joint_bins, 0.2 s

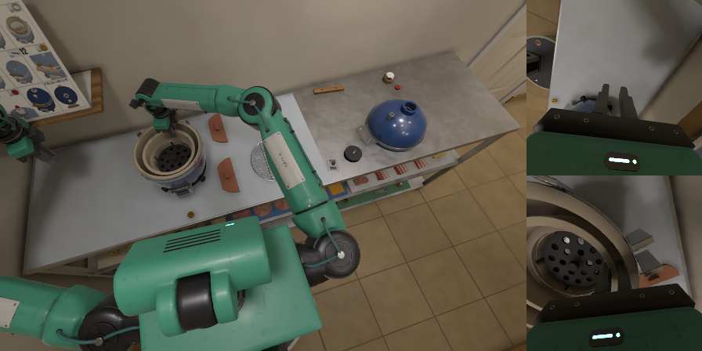R joints 104 -6 -113 56 -64 78 164, 676 106 139, -1 1 -100, 95 -30 -1, 11. L joints 114 63 -99 90 -79 103 -49, 585 450 281, -1 0 -100, 97 23 -1, 19. Torso joints 578. Base. Camera 45 -76 940, 40 -11 -91, -29 -96 -1

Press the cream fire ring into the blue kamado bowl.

128 128 126 130 125 125 130 60 128 127 128 127 128 128 127 45 128 128 128 128
